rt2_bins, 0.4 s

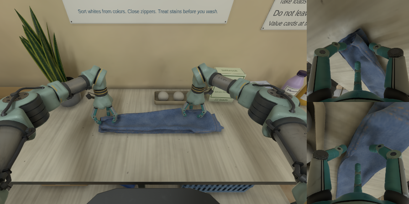R 633 -208 900, -2 0 -100, -99 13 2, 63, tips 0 -39 147, 34 20 146, -34 20 146. L 590 243 896, -17 0 -98, 98 10 -17, 63, tips 0 39 146, 34 -20 146, -34 -20 146. Base. Head 0 42. Camera 112 0 1450, 74 0 -67, 0 -100 0

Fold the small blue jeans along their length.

0 130 128 133 128 127 128 143 128 128 128 128 128 128 128 128 128 130 128 133 128 126 128 142 128 128 128 128 128 128 128 128 128 128 128 128 128 128
